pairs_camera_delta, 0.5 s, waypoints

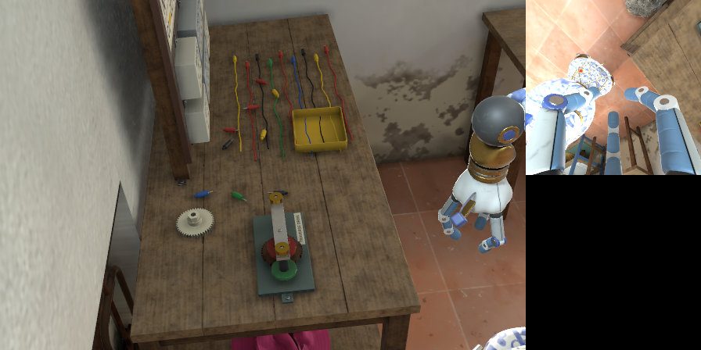R 370 103 1047, 9 73 68, -36 -61 71, 41, tips 0 -31 146, 24 14 146, -24 14 146. Base. Camera 1037, -8 -74 -67

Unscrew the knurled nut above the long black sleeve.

position x=-60 y=+87 z=-62 rotation rx=+4.8 ry=+42.5 rz=+40.1 grip=-1 thumb thumb_x=+0 thumb_y=+2 thumb_z=+0 index index_x=+1 index_y=+0 index_z=+0 middle middle_x=-1 middle_y=+0 middle_z=+0
